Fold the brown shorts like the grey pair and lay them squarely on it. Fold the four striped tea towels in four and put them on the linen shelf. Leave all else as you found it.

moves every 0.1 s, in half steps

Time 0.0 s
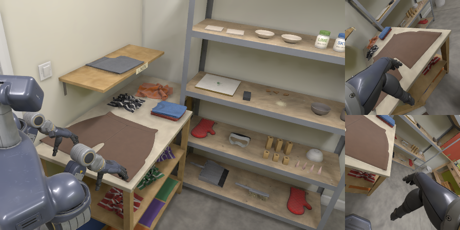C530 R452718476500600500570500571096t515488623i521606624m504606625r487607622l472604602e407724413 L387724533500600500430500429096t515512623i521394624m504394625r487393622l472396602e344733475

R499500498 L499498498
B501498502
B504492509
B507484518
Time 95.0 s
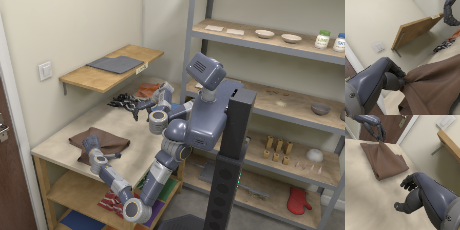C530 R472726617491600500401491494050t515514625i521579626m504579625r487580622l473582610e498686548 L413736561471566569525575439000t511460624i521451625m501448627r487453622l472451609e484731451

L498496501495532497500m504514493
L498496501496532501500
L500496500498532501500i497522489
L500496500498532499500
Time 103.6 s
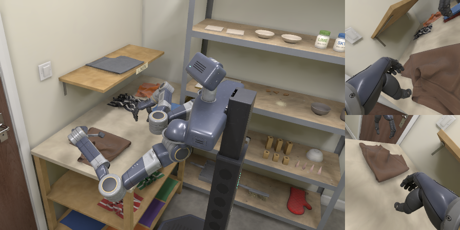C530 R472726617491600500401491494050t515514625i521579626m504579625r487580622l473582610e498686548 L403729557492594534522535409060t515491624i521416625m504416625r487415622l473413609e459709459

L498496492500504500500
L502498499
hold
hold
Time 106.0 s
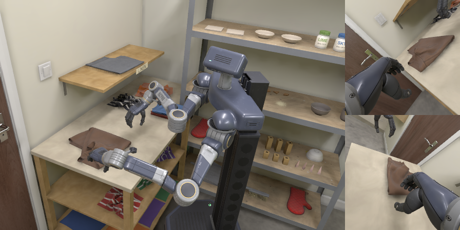C530 R464726602492600496416491446050t515514625i521579626m504579625r487580622l473582610e521686555 L434728515477594526563535430060t515491624i521416625m504416625r487415622l473413609e531709458

hold
hold
Re499508502
Re498544509
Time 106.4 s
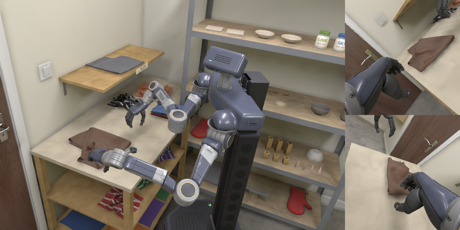C530 R464725602492600495416491446050t515514625i521579626m504579625r487580622l473582610e521687555 L434728515477594526563535431060t515491624i521416625m504416625r487415622l473413609e531709458

Re496572518
Re496580524
Re497580530
Re497576536
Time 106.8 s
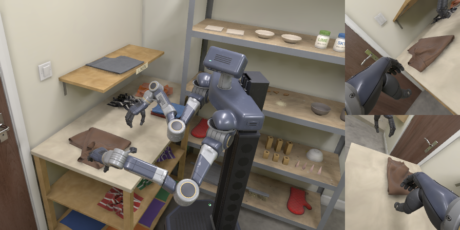C530 R464725602492600496416491446050t515514625i521579626m504579625r487580622l473582610e521704560 L434728515477594526563535430060t515491624i521416625m504416625r487415622l473413609e531709458

Re498572538
Re497568542
Re498564546
Re500556546
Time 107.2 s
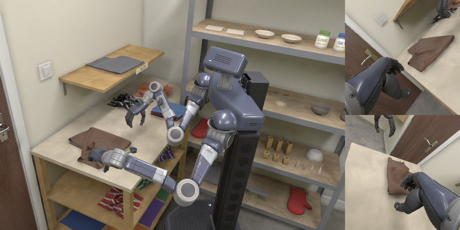C530 R464726602493600496416492446050t515514625i521579626m504579625r487580622l473582610e520719569 L434728515477594526563535431060t515491624i521416625m504416625r487415622l473413609e531709458

Re500536531
hold
hold
R490508517499496502500t500501500i500499500r500498500l500498500 L507498511500494500500t500497500i500503500m500504500r500503500l500503500
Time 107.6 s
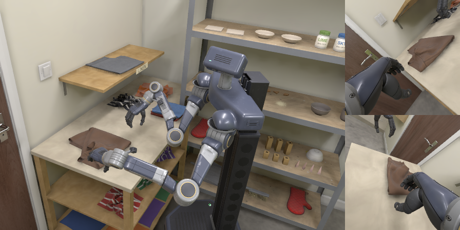C530 R464726602492600496417491446050t515514625i521579626m504579625r487580622l473582610e521724573 L434728515477594526563535431060t515491624i521416625m504416625r487415622l473413609e531709458

R476518533497492505500t501506499i500497499m500499499 L512498524498488499500t500495500i500505500m500505500r500505500l500505500
R458528546493488506500t500501500i500499500m501500500 L516498537498484499500m500505500l500505500
R446534553493484506500t500506500i500497500m500498500 L520498546498480499500t500496500i500504500m500504500r500505500l500504500
R437534552492482508500t500499500i501500500 L524500552497476497500t500497500i500502500m500501500
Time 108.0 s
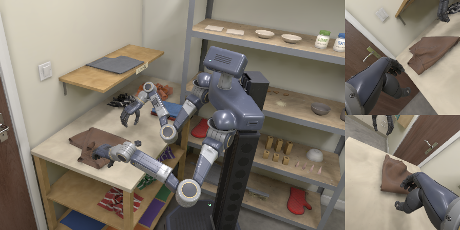C530 R454732612489599490423486438044t515518624i521577626m504578625r487578622l473580610e512724580 L437728523475595521573532440049t516486625i521421625m504422626r487421622l473419609e532708457

R433530544492482510500t500499500m500499500 L524500554497476497500t500488498i500506499m500504499e493482496
R430526539494484510500i500501500 L527500557499476498500t500497500i500502500m500502500
R426524532496486507500e454480545 L527500557499474496500t499501500i501500500m499500500
R415524524495486505500e454472545 L527504557499470496500i500498500
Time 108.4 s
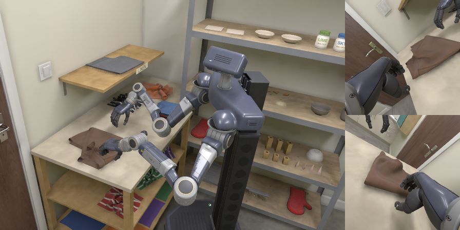C530 R437739620485598484432478430046t515517624i521578626m504577625r487578622l473580610e502721591 L443729535474595514584530454043t515482624i521424625m504423625r487422622l473420609e530707458

R405520517497488505500e455468549 L528506559499468496500m500499500
R403518509499490504500e457468550 L528508561499468496500t500501500
R410518503499490504500e461466549 L529510563497468497500
R423516497497488505500 L529510565497466497500
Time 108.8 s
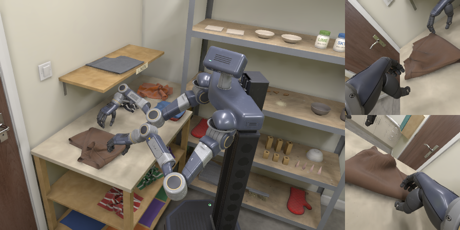C530 R416743622485597480440475424046t515517624i521578626m504578625r487578622l473580610e492713602 L449731548474596506593527476046t515483624i521423625m504423625r487422622l473420609e520710467

R438514493499490502500 L530510569499466498500
R456516491502492501500 L526510576499468498500
R472514489504494499500 L522510577499470496500
R483510490506496498500 L517510566499476498500e454496584
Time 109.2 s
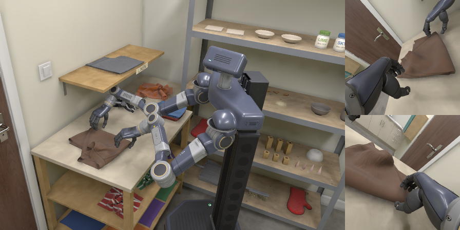C530 R407747620487597480445477420046t515517624i521578626m504578625r487578622l473580610e488709611 L454734564475597500597525499046t515483624i521423625m504423625r487422622l473420609e508713487

R492506494 L511508549499482498500e469494564
R499502496502500499500 L507504525e484496535
L504500507500498500500
R503498497
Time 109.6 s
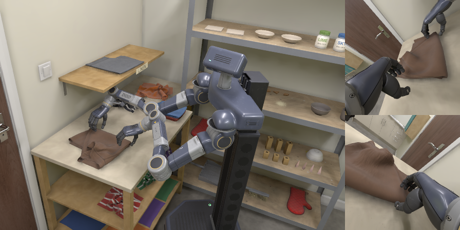C530 R406748619488598482445478420046t515517624i521578626m504578625r487578622l473580610e488708611 L455735569476597499597524505046t515483624i521423625m504423625r487422622l473420609e503712495

hold
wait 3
R503496497 L501500498
hold
R503498497
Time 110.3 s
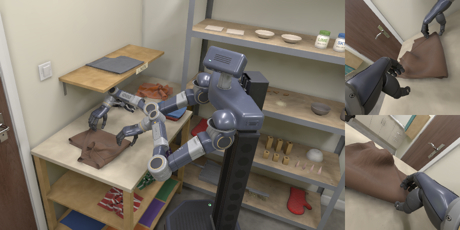C530 R406748619488598482445478420046t515517624i521578626m504578625r487578622l473580610e488708611 L455735569476597499597524504046t515483624i521423625m504423625r487422622l473420609e504712495

hold
hold
hold
R502498499e505516517
Re509528527
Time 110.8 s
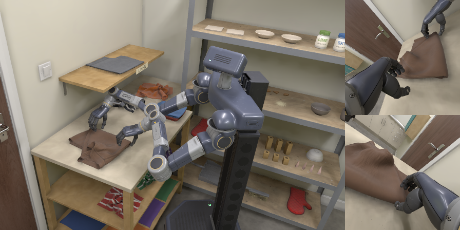C530 R406748619488598482445478420046t515517624i521578626m504578625r487578622l473580610e489710612 L455735569476597499597524504046t515483624i521423625m504423625r487422622l473420609e504712495

Re510526529
Re510524529
Re510522529
Re508518531
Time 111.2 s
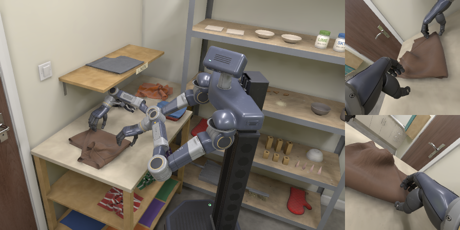C530 R406748619488598482445478420046t515517624i521578626m504578625r487578622l473580610e491716618 L455735569476597499597524504046t515483624i521423625m504423625r487422622l473420609e504712495

Re508516531
Re509516533
Re508512529
hold
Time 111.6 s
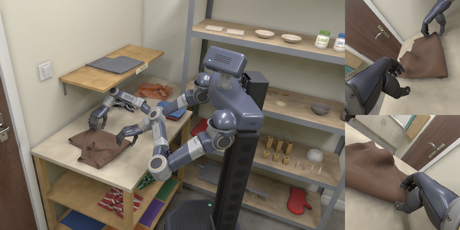C530 R406748619488598482445478420046t515517624i521578626m504578625r487578622l473580610e493720624 L455735569476597499597524504046t515483624i521423625m504423625r487422622l473420609e504712495

hold
hold
R502506499
R502516499
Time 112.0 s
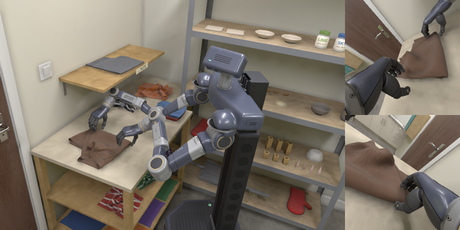C530 R406749619488598482445478420046t515517624i521578626m504578625r487578622l473580610e494720624 L455735569476597499597524504046t515483624i521423625m504423625r487422622l473420609e504712495

R504520499
R504516499
R501510498
hold
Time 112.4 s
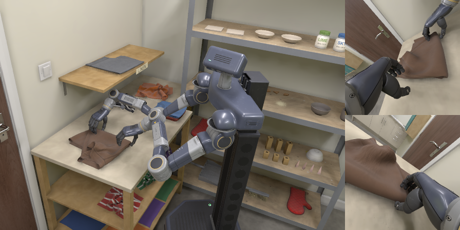C530 R406752619488598482445478420046t515517624i521578626m504578625r487578622l473580610e494721624 L455735569476597499597524504046t515483624i521423625m504423625r487422622l473420609e504712495

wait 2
R504500499
R504504499
R502508499
R502508499
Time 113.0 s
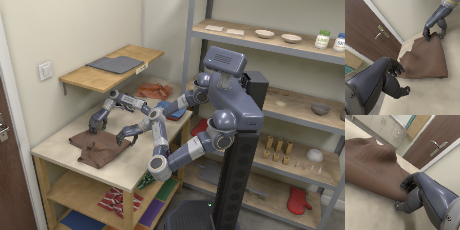C530 R406754619488598482445478420046t515517624i521578626m504578625r487578622l473580610e494721624 L455735569476597499597524504046t515483624i521423625m504423625r487422622l473420609e504712495

hold
hold
R501500498t500504500i500495500m500496500r500496500l500498500
Rt500505500m500495500r500495500l500497500
R501500496i500494500r500495500
